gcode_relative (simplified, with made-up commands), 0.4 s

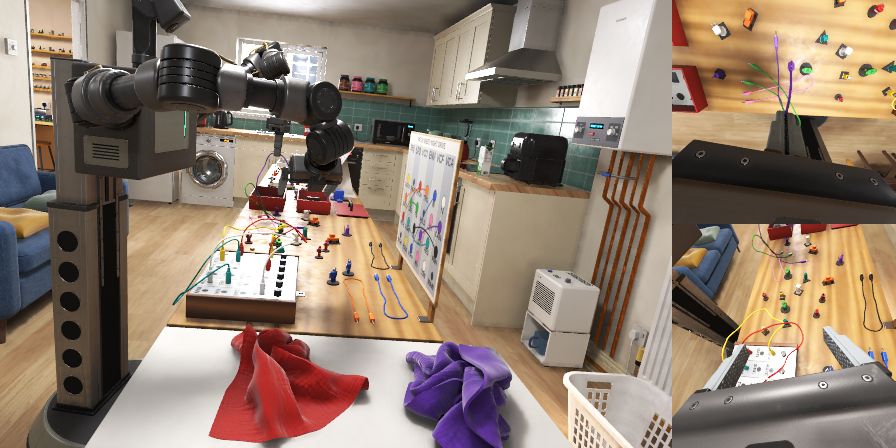R 550 -193 1033, -31 72 -61, 92 40 0, 104. L 371 286 1068, -4 -1 -100, -2 -100 1, 2. Base. Camera 714 -1258 1215, -7 97 -23, 99 10 10

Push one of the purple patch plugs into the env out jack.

T1 G91 G1 X3.6 Y9.6 Z-0.4 A0.0 B0.0 C1.0 S103.7
T2 G91 G1 X4.4 Y-5.4 Z-0.1 A0.1 B0.0 C-0.9 S0.0
M100 (base) 0.0 0.0 1.6
